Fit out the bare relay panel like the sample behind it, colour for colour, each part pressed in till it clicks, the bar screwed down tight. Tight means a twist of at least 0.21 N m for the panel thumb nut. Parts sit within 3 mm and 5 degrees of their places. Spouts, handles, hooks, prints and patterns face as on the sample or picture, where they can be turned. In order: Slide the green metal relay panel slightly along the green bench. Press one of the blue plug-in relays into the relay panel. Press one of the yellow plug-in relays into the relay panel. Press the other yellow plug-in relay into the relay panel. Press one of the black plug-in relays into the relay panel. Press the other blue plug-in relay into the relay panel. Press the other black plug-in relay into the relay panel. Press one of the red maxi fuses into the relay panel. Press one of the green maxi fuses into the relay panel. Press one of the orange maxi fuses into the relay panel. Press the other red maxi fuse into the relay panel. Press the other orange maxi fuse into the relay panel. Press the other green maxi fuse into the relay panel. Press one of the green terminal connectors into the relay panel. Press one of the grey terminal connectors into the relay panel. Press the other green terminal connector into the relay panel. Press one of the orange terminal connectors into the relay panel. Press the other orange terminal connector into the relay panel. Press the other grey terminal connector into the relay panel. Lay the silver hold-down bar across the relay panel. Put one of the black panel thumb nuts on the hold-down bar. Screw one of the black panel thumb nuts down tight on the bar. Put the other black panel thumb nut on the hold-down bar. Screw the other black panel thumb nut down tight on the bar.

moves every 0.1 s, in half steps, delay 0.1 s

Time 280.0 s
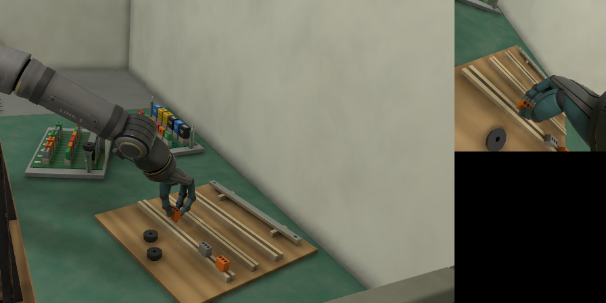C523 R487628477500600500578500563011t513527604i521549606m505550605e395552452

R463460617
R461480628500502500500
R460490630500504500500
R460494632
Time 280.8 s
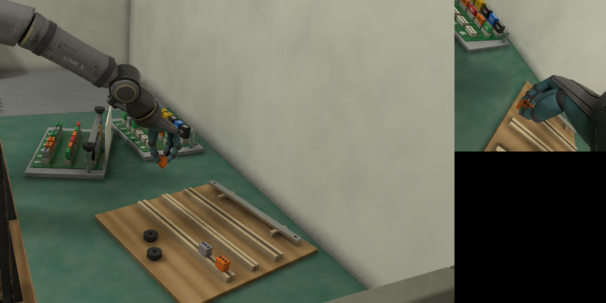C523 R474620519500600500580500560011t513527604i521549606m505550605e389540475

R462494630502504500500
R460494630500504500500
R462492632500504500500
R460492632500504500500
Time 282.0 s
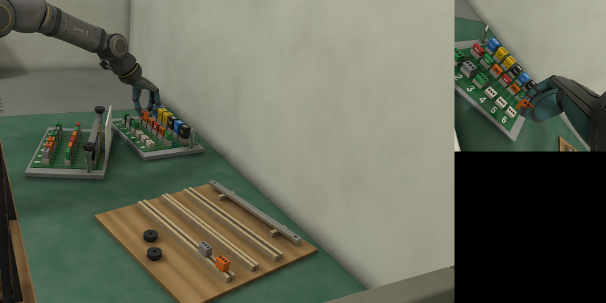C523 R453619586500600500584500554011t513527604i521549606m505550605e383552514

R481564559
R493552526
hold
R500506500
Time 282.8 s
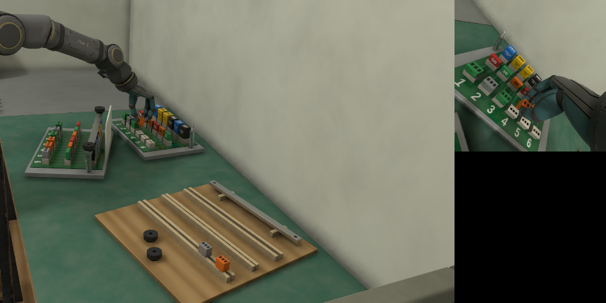C523 R450628596500600500585500553011t513527604i521549606m505550605e383559520

hold
hold
R501498496
hold
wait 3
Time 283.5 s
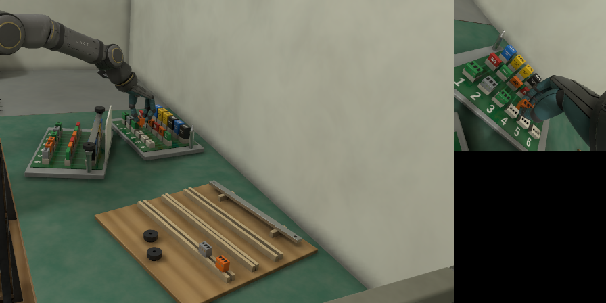C523 R450628596500600500585500553011t513527604i521549606m505550605e383559520

R500514500500504500500i498493497
R498526500500508500500
R498534502500508500500
R498530500
Rm500496499
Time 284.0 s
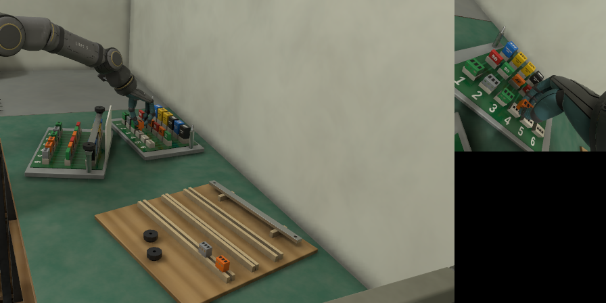C523 R450632596500600500587500550011t513527604i520549605m505550605e382561522

R500510498
hold
hold
hold
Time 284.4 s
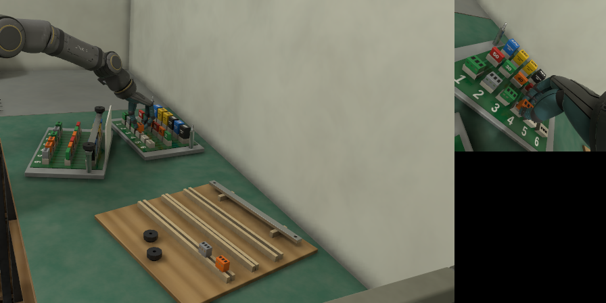C523 R450634596501600500587499550011t513527604i520549605m505550605e382562522

R500508498t502519493i498490497m500492497
R500514498t504529486i497484493m500487493
R500520498t504532484i497483492m499486492
R502526498i497482492
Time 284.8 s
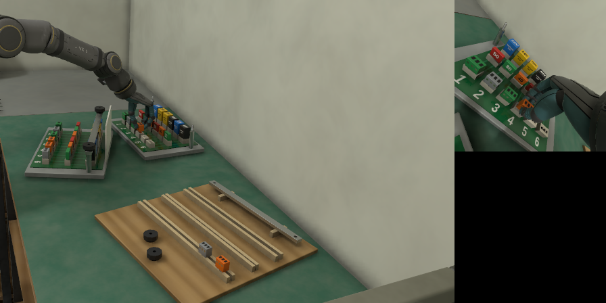C523 R450634596501600500587499550009t513528604i519549605m507550605e382562522

R502530498m498486493
R501534496t505531484
R500526498500500500500
Rt504532484i494485493m499486493
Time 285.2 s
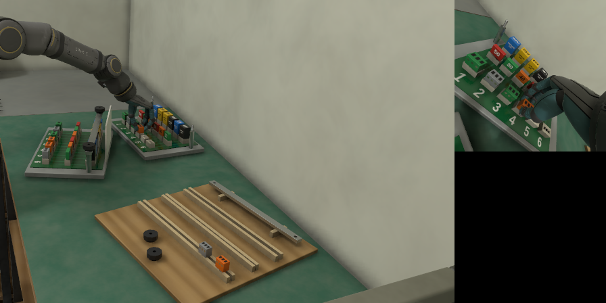C523 R450636596501600501587499549009t513527604i523548605m506549604e382563523

hold
hold
R500516498
R498506498
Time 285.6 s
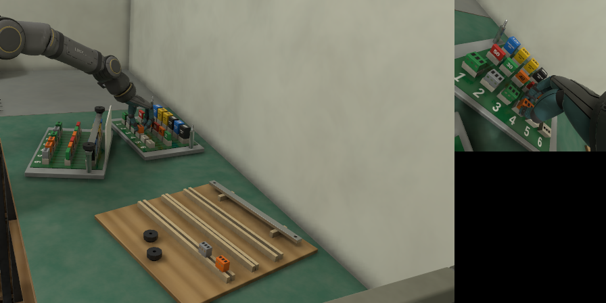C523 R450636596501600501587498549009t513527604i521548605m509549604e382562523

R500500498
R498494500t502525490i497488496m496489495
R500496500t501509498i499496499m498496499
R500498500t500499500i500500499m501500500
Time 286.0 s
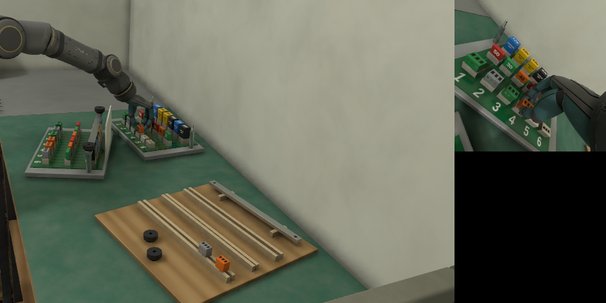C523 R450635596501600500587499549009t513527604i521549606m507550605e382562522

R500498498500500500500i500501499m501501499
R500492498t500499499i500502499m501501499
R500468498t500498499i500502500m501502499
R502442491t500495500i500506500m501505500
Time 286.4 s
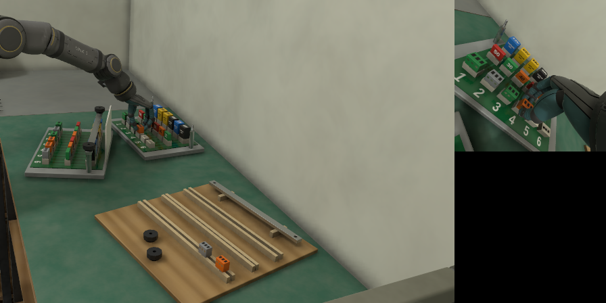C523 R450635596501600500587499549014t513525604i522551605m508552605e382561522

R515438460500498500500t500492500i499509500m499509500
R528452425t500495501m498507501
R541474394500496500500
R546488381m498501500
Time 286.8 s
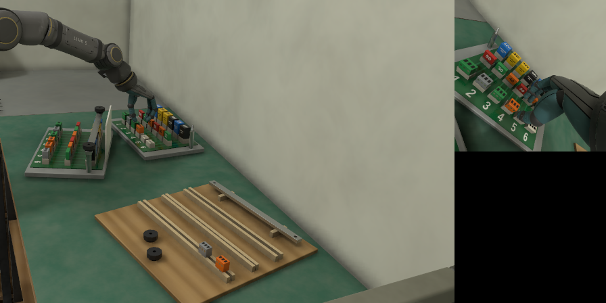C523 R452626589501600500586499550028t513519604i521560605m508560605e383553515

R547498375500496500500
R549500374500496500500
R549500373502496500500
R549500373502494500500
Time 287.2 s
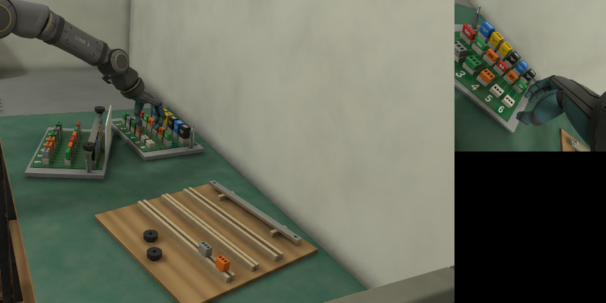C523 R461625568501600501585498552029t513518605i521560605m506560605e386546503

R549500373
R549500374500494500500
R549500374500494498500i499500501
R549498374500494498500
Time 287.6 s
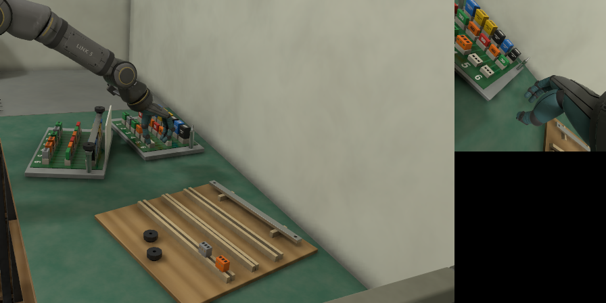C523 R469625547502600501584498555029t513518605i521560605m506560605e390543488

R549498374502494498500
R547500375500494500500
R549500374502494500500
R549500374
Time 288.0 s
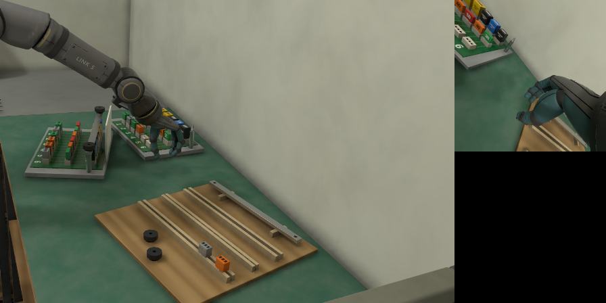C523 R477625526503600502581497558029t513518605i520560606m506560605e394545473

R549500373502496500500
R547500373500494500500
R547502373500494498500
R549500374500494498500
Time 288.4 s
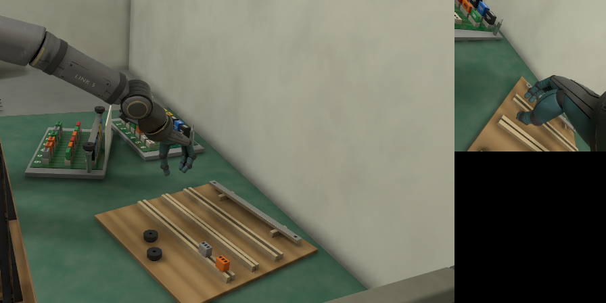C523 R486625504503600503579496561029t513518605i520560606m506560605e397550460

R549500374
R549500374502496500500
R548506377502496500500
R546514379
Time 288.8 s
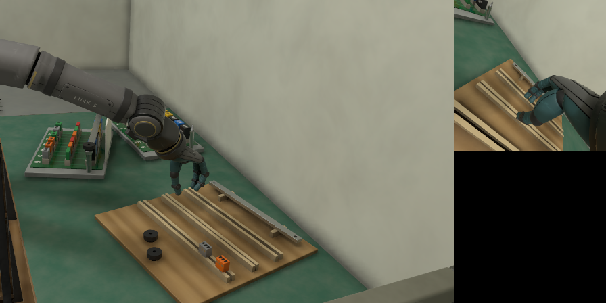C523 R494625483504600503578495563029t513518605i520560606m506560605e400560451

R538528399500498500500
R530538423
R516534456
hold
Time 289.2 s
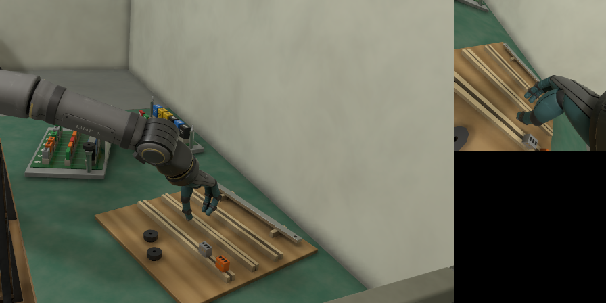C523 R500630466503600504577495564029t513518605i520560606m506560605e404571448

hold
hold
hold
hold
R500498502500498500500
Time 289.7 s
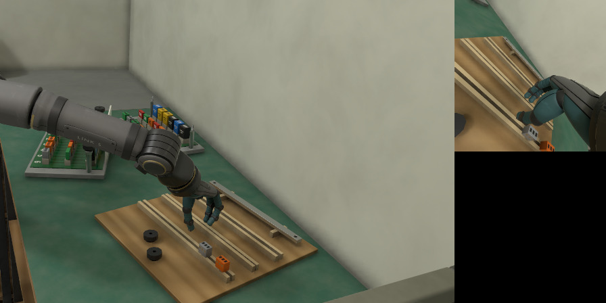C523 R501631465504600504577495564029t513518605i520560606m506560605e404571448

R501498504
hold
hold
hold
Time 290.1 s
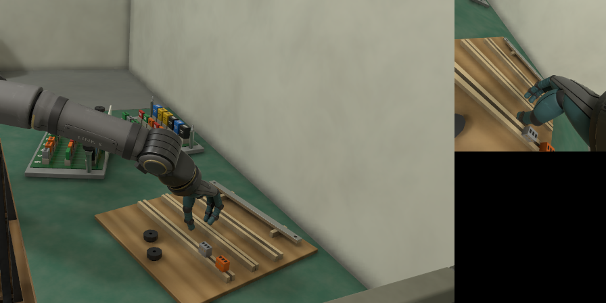C523 R501631465504600504576495564029t513518605i520560606m506560605e404572448

B500499500
B500491500
B500476500
B500460500
B499450500
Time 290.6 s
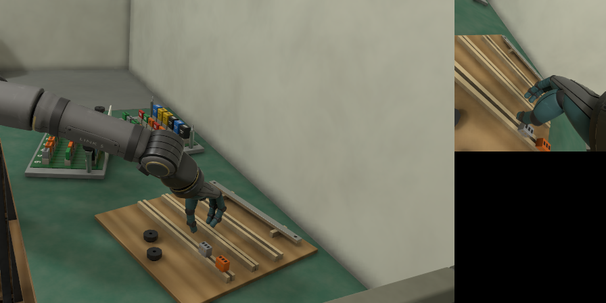C523 R505631458504600503576495564029t513518605i520560606m506560605e408572441

B499450499
B500458499
B500474500
hold
